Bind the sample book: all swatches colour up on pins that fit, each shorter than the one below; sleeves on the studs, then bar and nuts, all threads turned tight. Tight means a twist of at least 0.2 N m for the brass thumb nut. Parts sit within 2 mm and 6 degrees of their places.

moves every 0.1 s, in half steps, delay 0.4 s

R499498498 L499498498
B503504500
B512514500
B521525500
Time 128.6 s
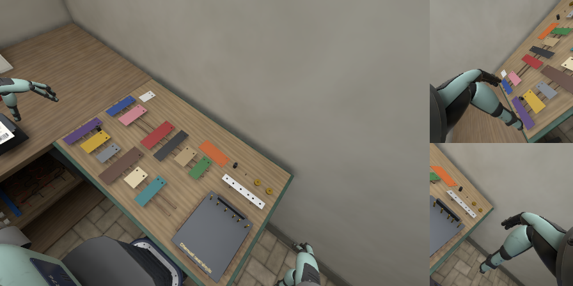C558 R556625247500600500561500579080t513490603i518589604m503590605e547585154 L389617341500600500439500421081t513510603i518411604m503411605e322615294

B525530500
B524529500
L499498503 B517521500
hold
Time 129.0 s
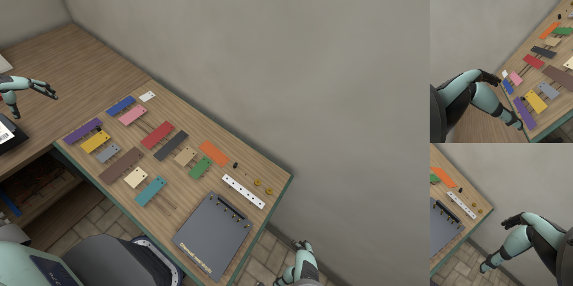C558 R556625250500600501561500579080t513490603i518589604m503590605e546584158 L389616344500600501439501421081t513510603i518411604m503411605e322615297

hold
hold
hold
hold
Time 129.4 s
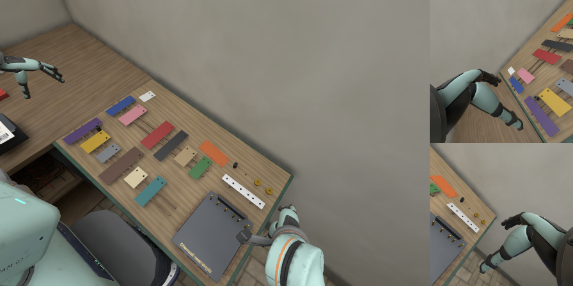C558 R551625269500600498561501579080t513490603i518589604m503590605e542585172 L384618363500600499439499421081t513510603i518411604m503411605e318615312

hold
hold
hold
hold
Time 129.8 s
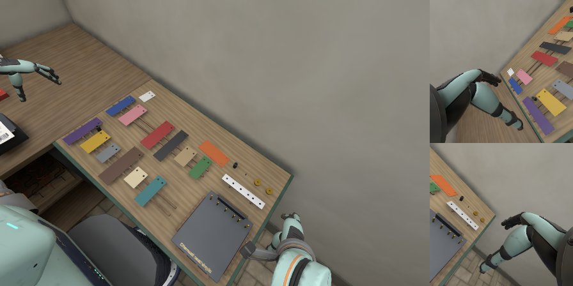C558 R553625264500600500561500579080t513490603i518589604m503590605e543585172 L386616358500600500439500421081t513510603i518411604m503411605e318615312

hold
hold
R497498503501500504500
R494498507506502509500
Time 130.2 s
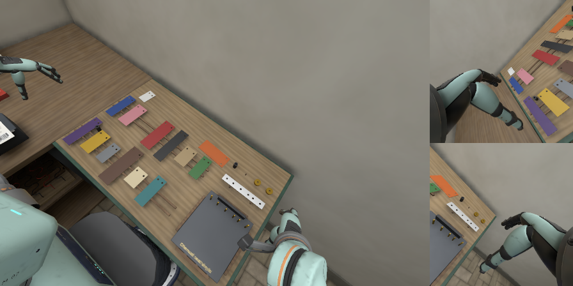C558 R552625266500600500561500579080t513490603i518589604m503590605e542585173 L385617360500600500439500421081t513510603i518411604m503411605e318615312

R491498510513504516500
R487498516519504527500
R484494524523506536500
R480490532529510544500e508520499
